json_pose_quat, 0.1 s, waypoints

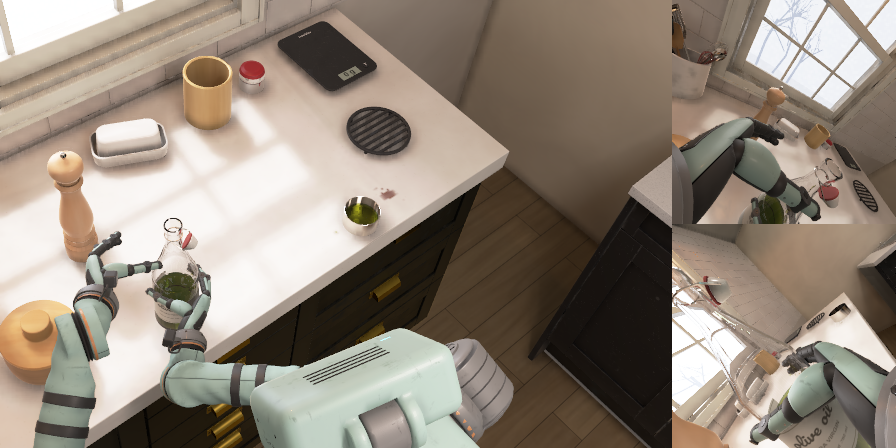R 564 -145 118, 100 0 4, 0 -100 -3, 78, tips 11 -9 103, 18 82 105, 3 80 106. L 555 -71 274, 10 -96 -26, -97 -15 21, 81, tips 13 10 103, 18 -89 104, 3 -90 105. Camera -145 293 1376, 39 -48 -79, -66 -74 12
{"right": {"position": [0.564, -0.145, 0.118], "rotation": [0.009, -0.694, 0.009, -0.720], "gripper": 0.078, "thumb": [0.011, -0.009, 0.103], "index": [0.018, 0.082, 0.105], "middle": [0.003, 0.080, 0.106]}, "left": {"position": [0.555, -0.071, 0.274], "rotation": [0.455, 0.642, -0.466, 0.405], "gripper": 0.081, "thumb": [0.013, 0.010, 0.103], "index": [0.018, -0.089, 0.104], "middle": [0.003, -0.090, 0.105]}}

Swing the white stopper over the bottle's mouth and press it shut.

{"right": {"position": [0.564, -0.146, 0.115], "rotation": [0.010, -0.695, 0.010, -0.719], "gripper": 0.062, "thumb": [0.013, 0.027, 0.105], "index": [0.017, 0.059, 0.106], "middle": [0.004, 0.060, 0.103]}, "left": {"position": [0.563, -0.093, 0.241], "rotation": [0.465, 0.626, -0.472, 0.411], "middle": [0.003, -0.089, 0.105]}}
